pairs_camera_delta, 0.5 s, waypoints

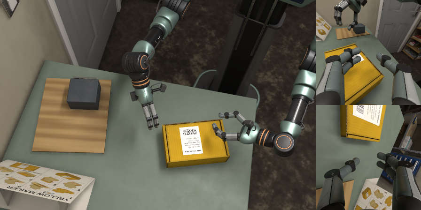R -26 60 1206, 20 87 46, 27 40 -88, 40, tips 0 -29 146, 12 28 146, -12 28 147. L 226 62 1211, -84 -31 46, 50 -78 38, 35, tips 0 27 145, 12 -25 147, -12 -25 146. Base. Camera 1278, 1 -44 -90

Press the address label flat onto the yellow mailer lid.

R: position x=+2 y=-2 z=+0 grip=-1 thumb thumb_x=+0 thumb_y=+0 thumb_z=+0 index index_x=+0 index_y=+0 index_z=+0 middle middle_x=+0 middle_y=+0 middle_z=+0 | L: position x=+1 y=+0 z=+0 rotation rx=+0.0 ry=-0.1 rz=+0.1 grip=+1 thumb thumb_x=+0 thumb_y=+0 thumb_z=+0 index index_x=+0 index_y=+0 index_z=+0 middle middle_x=+0 middle_y=+0 middle_z=+0 | base forward=+0 left=+0 turn_left=+0.0
